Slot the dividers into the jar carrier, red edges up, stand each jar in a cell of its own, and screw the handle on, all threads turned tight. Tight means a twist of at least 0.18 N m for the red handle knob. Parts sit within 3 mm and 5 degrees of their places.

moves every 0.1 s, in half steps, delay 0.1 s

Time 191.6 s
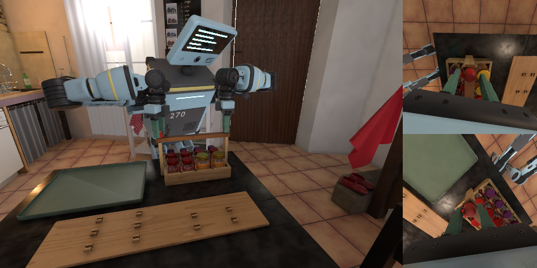C520 R458562420500600500524500597034e383519404 L528563434500600500504500400043e582515487

L500500500500500500460
hold
hold
R501500502500500500500
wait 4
R501500502500546500500 L501500497500544500500
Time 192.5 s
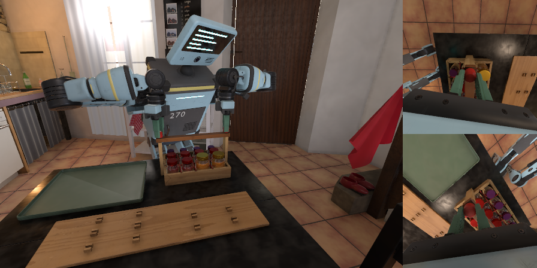C520 R457562420500600500523500597025e384519404 L528563434500600500504500400025e582515487

R501500502500592500500 L501500497500590500500e499504498
R501500502498610501500 L501500497502608499500
R501500502498612501500e499486503 L501500497501610497500
R501500502498612501500 L501500497501610497500
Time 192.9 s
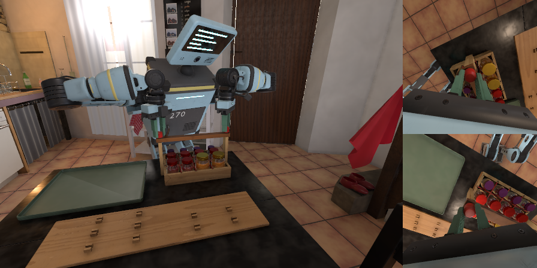C520 R457562420500600500570500572025e383519404 L528563434500600500453500412025e582517487

R501500502498612501500 L499500496502608499500
R501500502500612500500 L498500497502610499500e498506497
R501500502500612500500 L498500497500610500500
R502500503500612500500e501490502 L498498497499610498500
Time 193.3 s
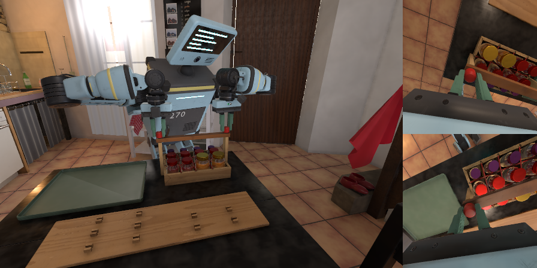C520 R457562420500600500600500497025e383517404 L528563434500600501404500473025e582519487

R504500502500610500500 L497498495499608498500
R504500502500612500500e501488502 L495498496499610498500
R504500502500612500500 L495498496499610498500
R504498502500612500500 L493498497500610500500e498506497
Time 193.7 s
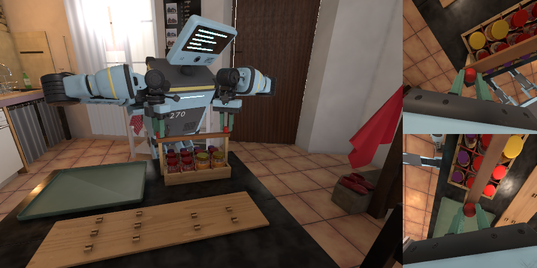C520 R457562420500600500565500424025e382515405 L528563434500600500414500552025e582521486

R503498501500612500500e499488503 L493498497500610500500
R503498501499612498500 L493498497500610500500
R504498499497610499500 L492498498500608500500
R504498499498610501500e503488501 L493498500502610499500e497482502
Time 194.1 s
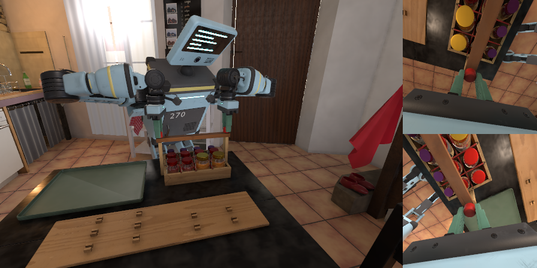C520 R457562420500600500488500401025e382514405 L529563434500600500479500598025e582523486

R504498499497612499500 L493498500502612499500e499476503
R504498499497612499500 L493498500502608499500
R503498498497612499500 L491498501502608499500
R503498498497612499500e501488502 L492498503502610499500e498504494
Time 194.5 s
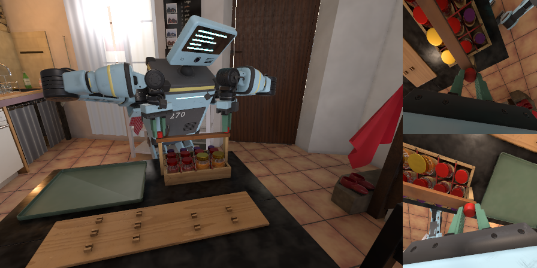C520 R457562421500600501419500442025e382512406 L529563434500600500556500583025e582521486

R503498498498612501500 L492498503503612501500e500502500
R502498499498610501500 L494498502503610501500e499504498
R502498499498612501500 L495498503502610499500
R502498499498612501500e502486503 L495498503501608497500
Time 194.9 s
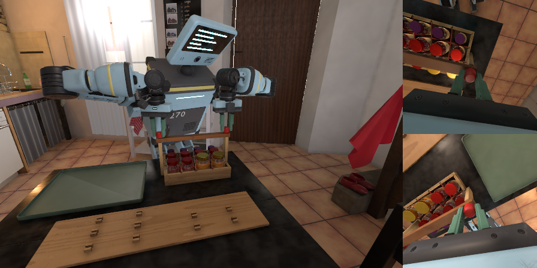C520 R457562421500600501402500520025e382510407 L528563433500600500599501515025e582522486

R502498499498606501500 L497498502501602497500
R502498499498564501500 L497498502502564499500
R502498499500524500500 L497498502502524499500
hold
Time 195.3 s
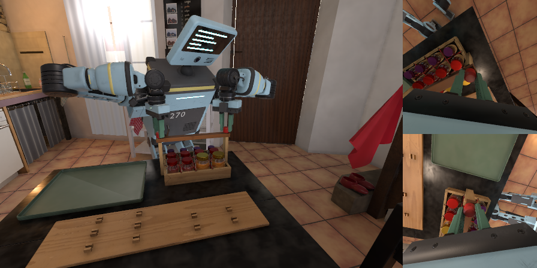C520 R458562421500600500437500578025e382508407 L528563434499600500587500451025e582524486

hold
L500500500500500500500
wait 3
R502498499500500500510 L500500500500500500510
R502498499500500500509 L500500500500500500509
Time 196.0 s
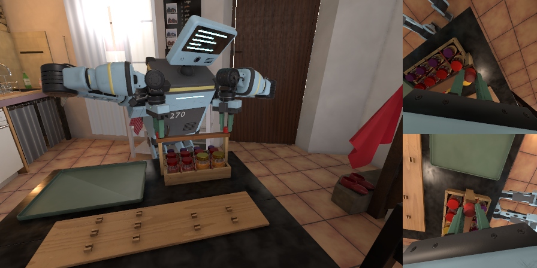C520 R458562421500600500439500579025e382508407 L528563434499600500586500449025e582524486

hold
hold
R498500501500498500500 L500500500500498500500
R498500501500464500500e501518494 L498500501500464500500e501486502
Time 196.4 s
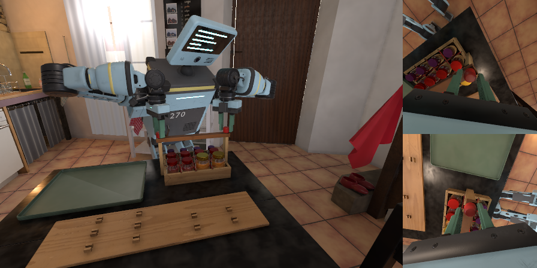C520 R458562420500600500439500579034e382508407 L528563434499600500586500449034e582524485

R500502500500418500500 L498500504500420500500e502466506
R500502500502396499500 L498500501498396501500
R500500500502392499500 L500498500499390503500e499482503
R500500500500390500500 L500500500499390503500
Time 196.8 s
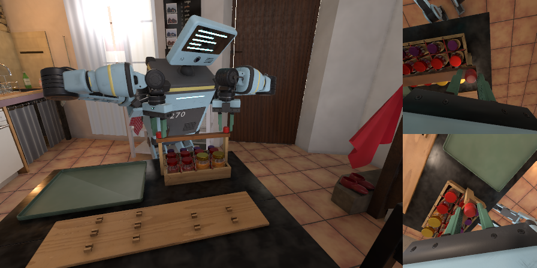C520 R458562421500600500408500540034e382512406 L528563434500600500600500497034e582520486

R500500500500390500500 L500500500498390501500
R500502500500390500500 L501502502499390503500e501492502
R500500500502390499500 L500500500499388503500
R500500500502390499500e500506500 L500500500498388501500e501486502
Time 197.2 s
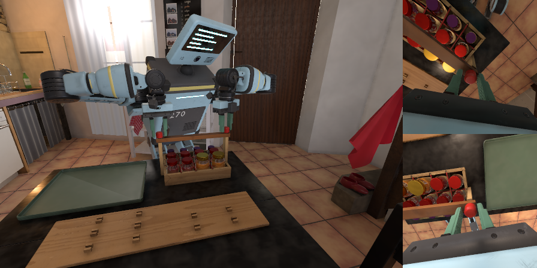C520 R458562420500600500409500459034e383514405 L528563434499600500570501571034e582518487

R500500500502390499500 L500500500500390500500
R500500500500388500500 L501500502501390502500e501484504
R500500500500390500500 L500498500498390501500
R500500500502390499500e498500501 L500500500498390501500
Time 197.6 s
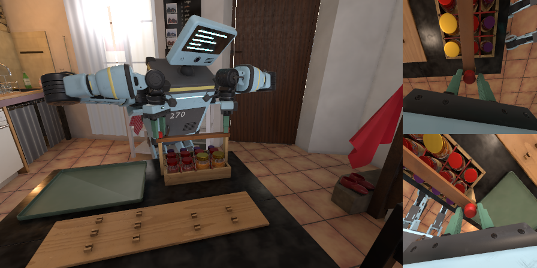C520 R458562420500600500469500405034e383515405 L528563434500600500494500600034e582515487

R500502500502390499500 L500502500499390503500e501488504
R500500500502390499500 L500500500498390501500
R500500500502390499500e502506499 L500498500500390500500
R500500500500392500500 L500500500499390503500
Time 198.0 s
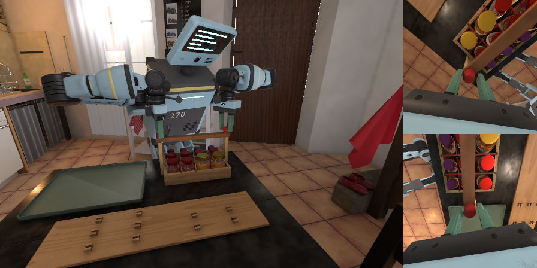C520 R458562421500600500549500413034e383516404 L528563434500600500422500562034e582512488

R500498500500396500500 L500500500498394501500
R500500500502394499500e502506499 L501502502498392501500
R500500500502392499500 L500500500498392501500
R500500500502392499500 L500500500498392501500
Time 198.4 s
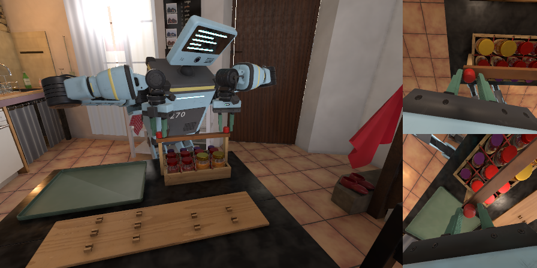C520 R458562420500600500597500476034e383518404 L528563434500600500401500485034e581509488

R500502500500390500500e503508498 L500502500499390503500
R500500500500390500500 L500500500499390503500
R500498500502390499500e502504499 L500500500500390500500e496480505
R500500500502392499500 L500500500500390500500
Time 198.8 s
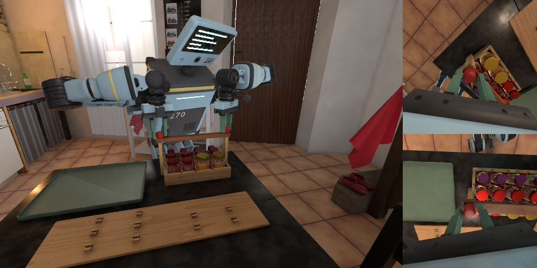C520 R458562420500600500583500556034e384520404 L528563434499600500445500417034e581507489

R500502500502392499500 L500500500498392501500e495476506
R500502500500422500500 L500500500498424501500
R500500500500468500466 L501500502500468500466
L500500500500492500500
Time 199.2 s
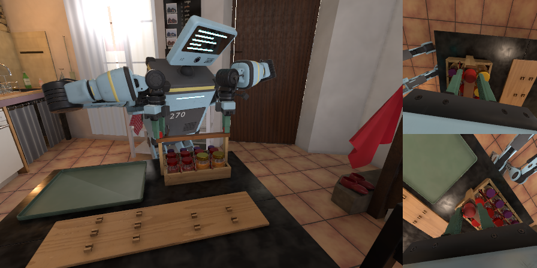C520 R458562420500600500525500597034e384521403 L528563434500600500514500401034e579502490

R500500500500500500500
hold
hold
hold
R501500502500546500500e497490502 L498500501500548500500
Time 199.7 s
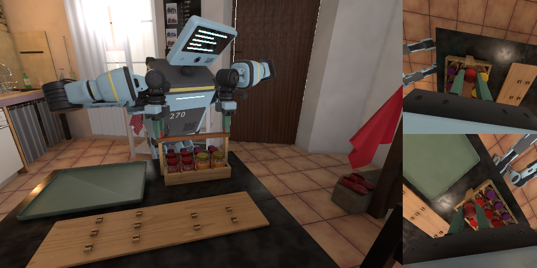C520 R458562420500600500522500598025e384521403 L528563434500600500518500402025e579502490

R501500502498592501500 L498498501502594499500
R501500502498608501500 L498498501502608499500
R501500502498612501500e498492501 L498498501502610499500e505518497
R501500502498610501500 L498498501503610501500
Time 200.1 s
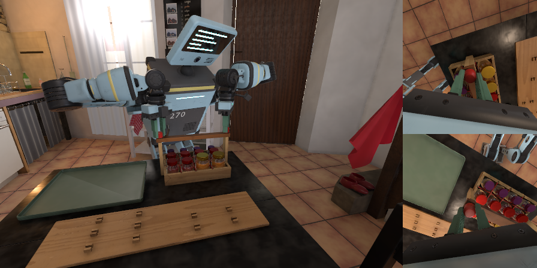C520 R458562420500600500569500572025e384520403 L528563434500600500464500407025e580506489

R501500502498612501500 L497498499503610501500
R501498502498612501500e499490503 L497498499502610499500e502512496
R502498503498610501500 L497498499500610500500
R502498503500610500500 L496498498500612500500
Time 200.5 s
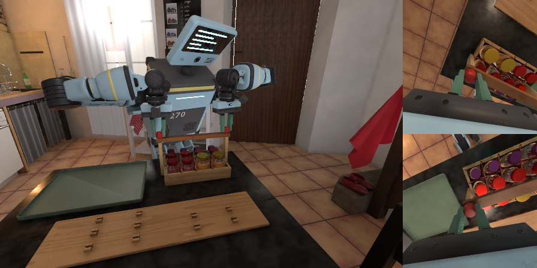C520 R457562420500600500600500498025e383518404 L528563434500600500407500462025e581509489

R502498503500610500500e501488502 L496496498502612499500e501514497
R504498502500610500500 L496496498500610500500
R504498502500612500500 L496496498500610500500
R504498502500610500500e501488502 L496496498499610498500e498510497
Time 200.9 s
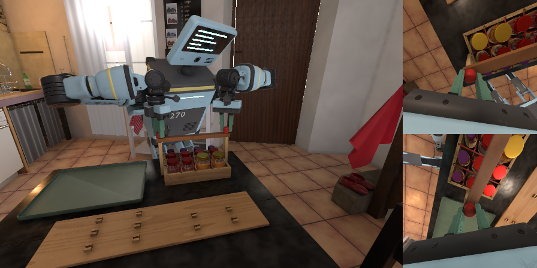C520 R457563420499600500566500425025e383517405 L528564434500600501410499543025e582513488

R504498502500610500500 L494496499500612500500
R506498501497612499500 L494496499500612500500
R504498499497612499500e501490502 L494496499500610500500e499506496
R504498499497612499500 L494496499500612500500
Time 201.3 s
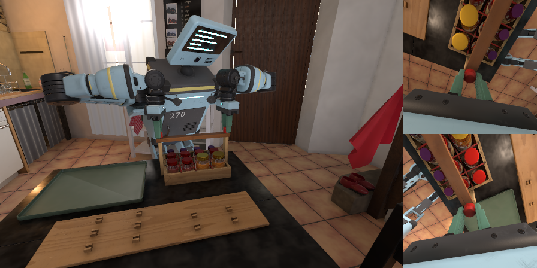C520 R457563420499600500490500401025e383515405 L529564434500600500470500596025e582516487

R504498499497612499500 L493496500500612500500
R504498499497610499500e504488502 L493496500500612500500e499508496
R503498498497612499500 L493496500502612499500
R503498498497612499500 L494494502502612499500
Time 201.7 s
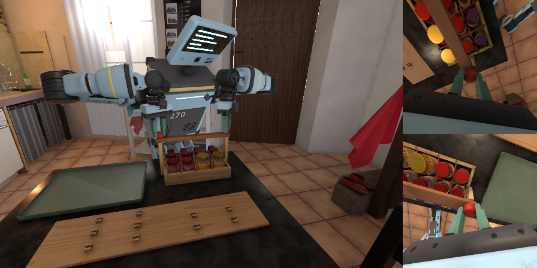C520 R457563421500600501420500441025e382513406 L528564434500600500551500586025e582518487

R503498498497610502500e506486501 L494494502503610501500e496510498
R503498498497612502500 L496494501502612499500
R503498498498610501500 L496494501502610499500e499504498
R501498497498610501500 L496494501502610499500
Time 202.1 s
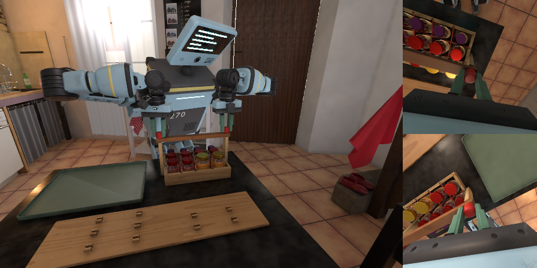C520 R457563421500600500402500520025e382512406 L528564434500600500598500520025e582521486

R501498497498604501500e501484504 L496494501502604499500
R501496497498564501500 L496494501500564500500
R501496497500524500500 L497494499500522500500
hold
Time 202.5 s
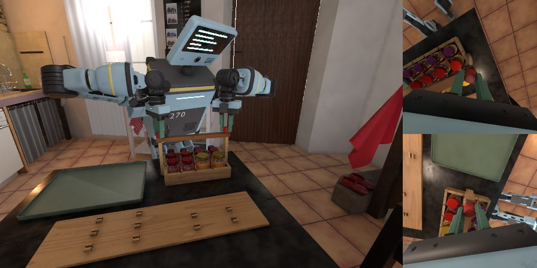C520 R458563421500600500436500577025e382509407 L528564434500600500589500454025e582522486

hold
L500500500
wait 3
R501496497500500500510 L500500500500500500510
R501496497500500500509 L500500500500500500509
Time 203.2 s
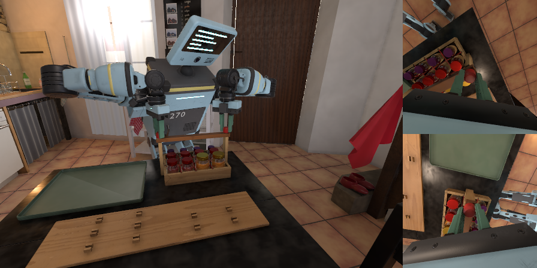C520 R458563421500600500438500579025e382509407 L528564434500600500588500453025e582523486

R500498500
hold
R500500500500496500500 L500500500500496500500
R500500500500462500500 L498498501498464501500
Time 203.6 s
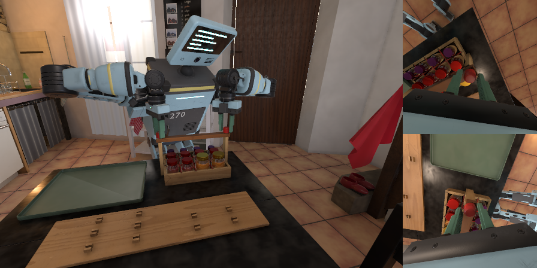C520 R458562420500600500438500579034e382509407 L528564434500600500588500453034e582523486

R500502500500420500500 L497496499498422501500
R500502500500398500500e501508497 L499498498498398501500e497486502
R500500500502390499500 L500500500498390501500
R500500500502390499500 L501500502499390503500
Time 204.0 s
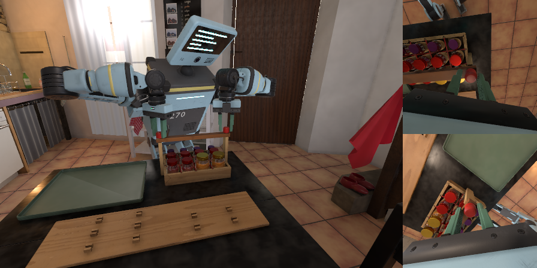C520 R458563420500600500408500539034e382511406 L528564434500600500600500501034e582521486

R500500500500390500500e498508497 L500500500499390503500
R500500500500392500500 L500500500498392501500
R500500500502390499500e500502500 L500500500500390500500e497488502
R500502500502390499500 L500500500499390503500
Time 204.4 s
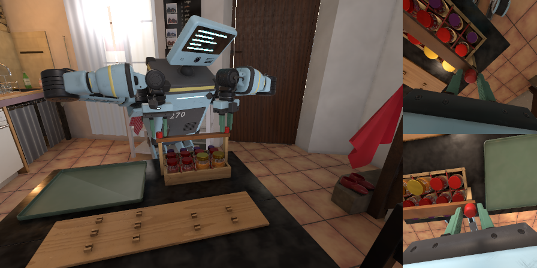C520 R458562420499600500409499458034e383513405 L528563434500600499567501574034e582520486

R500500500501390497500 L500500500499390503500e501486502
R500500500502390499500 L500500500499392503500
R500500500500390500500 L500500500498390501500
R500500500500392500500e502504499 L500500500500392500500e500484500
